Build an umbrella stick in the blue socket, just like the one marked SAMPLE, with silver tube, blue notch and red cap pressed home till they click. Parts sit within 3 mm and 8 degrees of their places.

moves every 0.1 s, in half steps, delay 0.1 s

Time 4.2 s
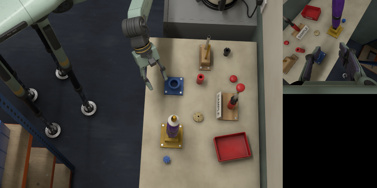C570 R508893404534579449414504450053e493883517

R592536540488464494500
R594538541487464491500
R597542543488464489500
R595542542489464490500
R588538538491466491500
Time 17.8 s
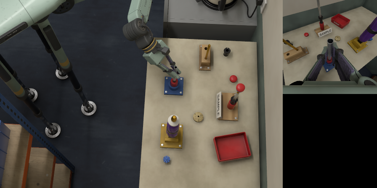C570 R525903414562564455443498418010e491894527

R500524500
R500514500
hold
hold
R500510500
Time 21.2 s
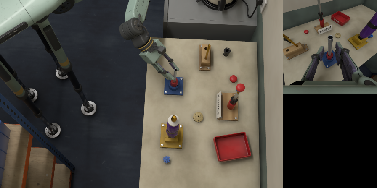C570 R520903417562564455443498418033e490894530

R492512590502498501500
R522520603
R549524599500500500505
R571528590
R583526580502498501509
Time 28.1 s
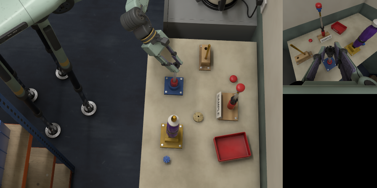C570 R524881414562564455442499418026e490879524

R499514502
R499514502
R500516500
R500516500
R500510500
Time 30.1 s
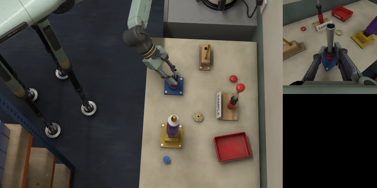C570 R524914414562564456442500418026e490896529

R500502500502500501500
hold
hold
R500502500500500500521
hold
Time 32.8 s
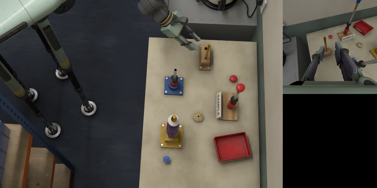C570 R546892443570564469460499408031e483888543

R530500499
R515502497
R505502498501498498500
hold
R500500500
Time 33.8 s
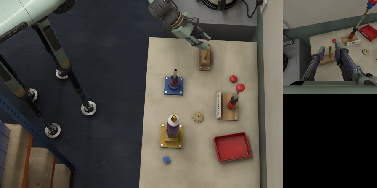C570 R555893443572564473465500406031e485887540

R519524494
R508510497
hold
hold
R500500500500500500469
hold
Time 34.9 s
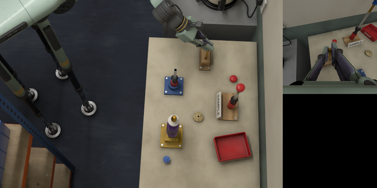C570 R558897442572564473465500406008e486889538

hold
hold
hold
hold
hold
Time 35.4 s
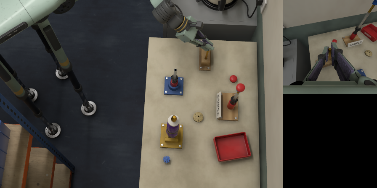C570 R558897442572564473465500406008e486889538

R500476500
R500452500
R498440499
R496446498
R488452487500504500500
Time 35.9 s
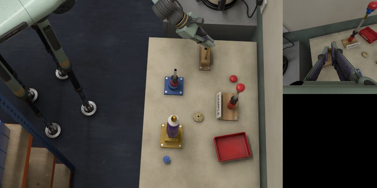C570 R558887441572565473465500406007e487883536

R474454476500508500500
R460440464500512500500
R454422459500516500500
R452412458499516502500
R448408456499516502500e502454465
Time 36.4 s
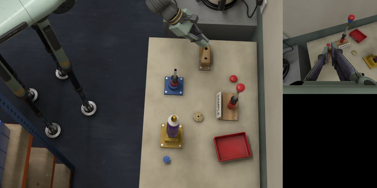C570 R550872434569565467456500410007e487876532

R440414454500516500500e501456462
R433424450500514500500
R427440445499512497500
R425454444499510497500
R438474455500508500500
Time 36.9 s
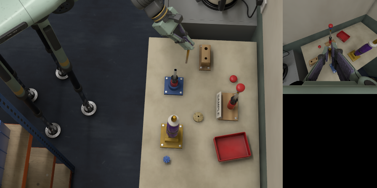C570 R533853421564564458446500416007e487864523

R454486467500506500500
R474496480
R488502489500502500500
R496502495
R498502499
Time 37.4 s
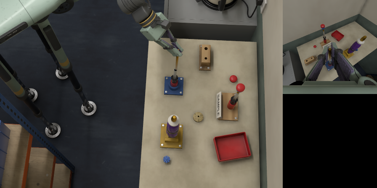C570 R524851415563564456443500418007e486859518

hold
hold
R500504500
R498510499
R498514499e506514501
R498514499
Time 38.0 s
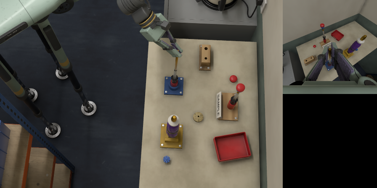C570 R524852415563564456443500418007e487860518

R500514500
R500514500
R500510500
hold
hold
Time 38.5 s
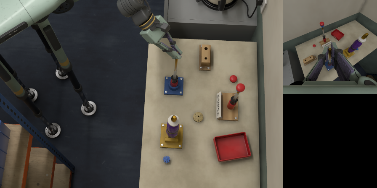C570 R524855414563564456443500418007e487862519

hold
R500522500
R500548500
R500572500
R500580500
R500586500499502502500
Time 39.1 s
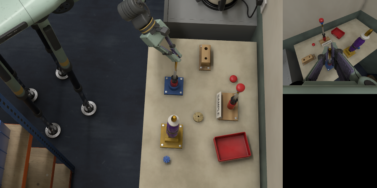C570 R524863414563564456443500418007e488866521

R500582500e508552515
R500568500
R500554500
R500536500
R500524500
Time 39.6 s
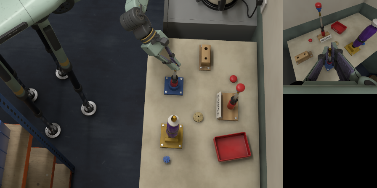C570 R524883414562564455442499418008e490878526

R500512500
hold
hold
R500502500500500500523
hold
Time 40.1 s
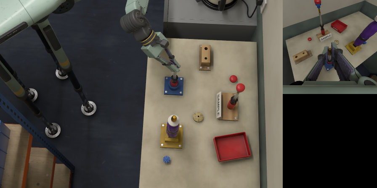C570 R524885414562564455442499418007e490879526

hold
hold
hold
hold
hold
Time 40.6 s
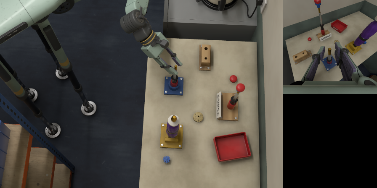C570 R524886414562564455442499418031e490879526

hold
R494478504
R485456503
R471442490
R460446468500498500500
R449468438
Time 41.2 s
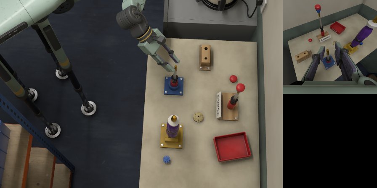C570 R520877413562564455442499418031e489875525

R446496416502498501503
R447520406e509478403
R451532406502498501505e508492405
R458544407
R460550406499500502504
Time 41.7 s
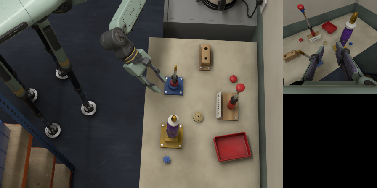C570 R505880389563566458444500417037e491866498

R470556409
R475562409500500500505
R483566410
R490568410498500499503
R501570411
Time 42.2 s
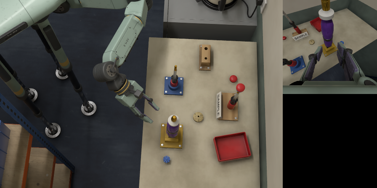C570 R500894368563566458444500417046e490869480

R509572412
R519572418
R530574419
R540570426500500500500
R545564433
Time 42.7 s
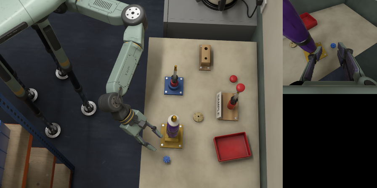C570 R504912346563566458445500417047e486878461

R542552452
R533538470
R523524485
R513516493
hold
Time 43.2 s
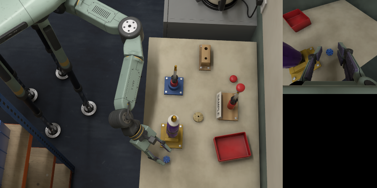C570 R512923336563566459445500417047e482885452

R503502499
hold
hold
R502510501500512500500
R504522500500522500500
R509534500500520500500
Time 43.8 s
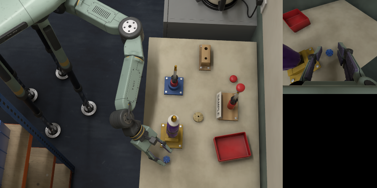C570 R513925336561566455441500420047e484887455

R506538496499514502500
R505532496
R505522498
R503512499
hold
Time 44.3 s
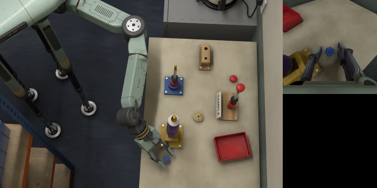C570 R514932336556566450434499425047e485891456

hold
R500500500500500500460
R500500500500500500460
R500500500500500500460
R500500500500500500460
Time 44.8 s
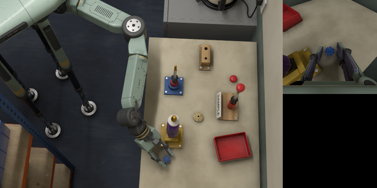C570 R514932335556566450434499425037e485891456

hold
hold
hold
hold
hold
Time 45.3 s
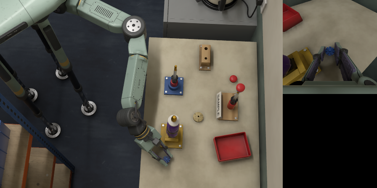C570 R514932335556566450434499425028e485891456

hold
R497484501
R494468504
R479454514
R463448528501498498500
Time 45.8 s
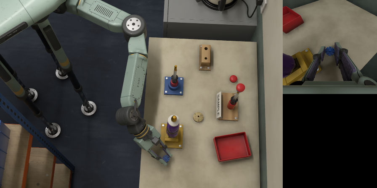C570 R513928336556566450434499425028e485890457

R452436545499496497500
R450428558500494500500
R459422571500492500500
R472424578500492500500
R485424582500492500500
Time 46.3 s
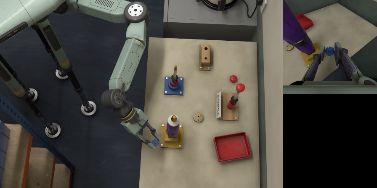C570 R501909352559564452438499422028e489878469

R496426583502492501500
R505426588502494501500
R511432589500494500500
R520434593
R526440590502498501500
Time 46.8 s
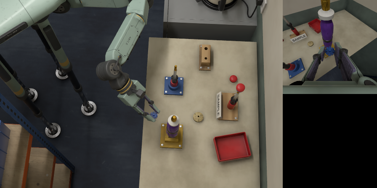C570 R502892372562564454441499419028e491870483

R535442594
R541446595
R546452595502500501500
R550456595
R550466591
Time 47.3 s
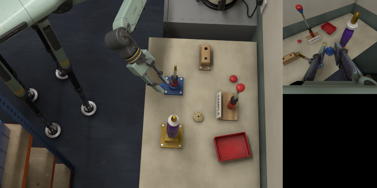C570 R512878396561565455441499419028e491867506

R553474585501498503500
R545486570e492518555
R534496549502498501500
R519502528
R511504514
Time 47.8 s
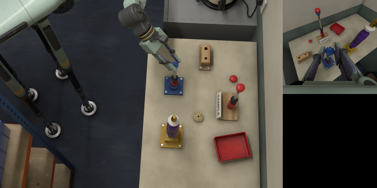C570 R523874414561566456442499419028e489870523

hold
R502502501
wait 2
R500506500
R498514499
R498518499
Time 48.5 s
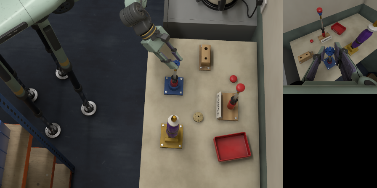C570 R523875415561566456442500418028e489871525

R500520500
R500520500
R500520500
R500512500
hold
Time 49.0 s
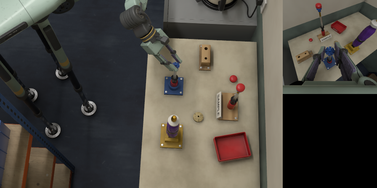C570 R523879415561566456442500418028e489873525

hold
R503510499
R503514499
R503518499
R503522499
hold
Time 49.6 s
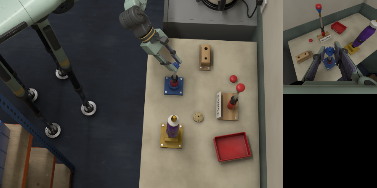C570 R523880415562565455442500419028e489874526

hold
R503500499
R502482501
R499470502
R494468504
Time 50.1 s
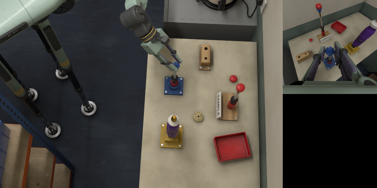C570 R523877415561566456442500418028e489872525

R495482502
hold
hold
R503510499
R503520499
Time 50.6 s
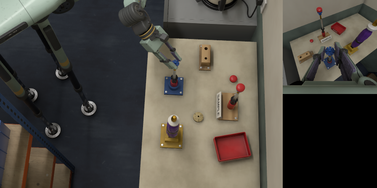C570 R523875415561566456442500418028e488870525

R503524499
R503520499
R503514499
R502510501500498500519
R500504500
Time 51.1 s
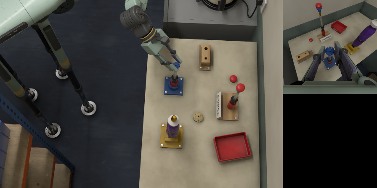C570 R523879415561566456442500418028e489873525

hold
hold
hold
hold
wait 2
R494482504
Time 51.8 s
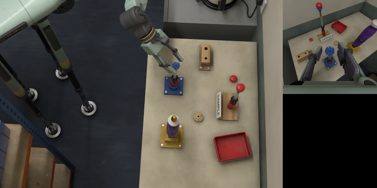C570 R523880415562566457443500418047e489873525

R493466505
R504462493501500503500
R526472475504498506500e507482456
R559482463506496510500
R584498462509494513500
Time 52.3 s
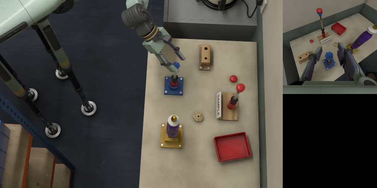C570 R526873412560568458444499417047e489869522

R597522477509494513500
R601546495509494513503
R596564510509494513503
R590572517509496513500
R584576520507494513500
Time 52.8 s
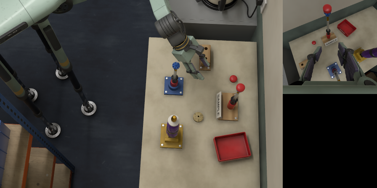C570 R550882409552579468448499415050e492869508

R579580525508492511500
R578584528508492511500
R575584529506492510500
R575588529506490510500
R571588527506490510500
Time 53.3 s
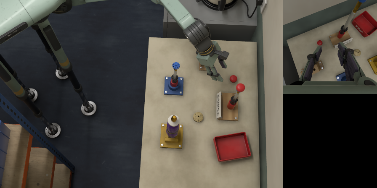C570 R571903416544586476454499411050e494877501

R568588525506490510500
R562582525504490509500
R547570517504492506500
R533550510503494504500
R520532505
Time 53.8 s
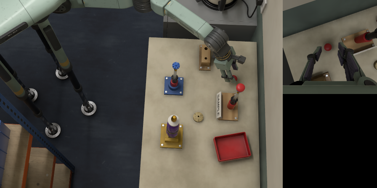C570 R586924421537591483461499408050e494885488

R510518503502498501500
R504508502
hold
hold
hold
R503520499
